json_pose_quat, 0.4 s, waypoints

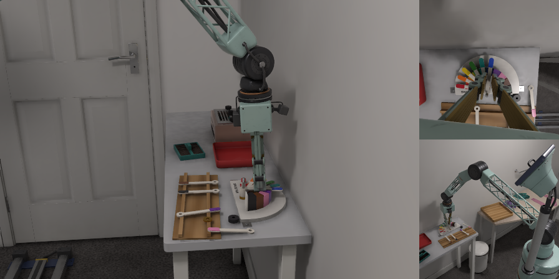R 944 217 66, 6 -1 -100, -16 -99 0, 17. Base. Camera 722 -995 649, 6 93 -35, 100 -8 -2
{"arm": {"position": [0.944, 0.217, 0.066], "rotation": [0.003, 0.996, -0.079, 0.032], "gripper": 0.017}, "base": [0.000, 0.000, 0.000]}

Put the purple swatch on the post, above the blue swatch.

{"arm": {"position": [0.944, 0.217, 0.069], "rotation": [0.002, 0.996, -0.078, 0.036]}}
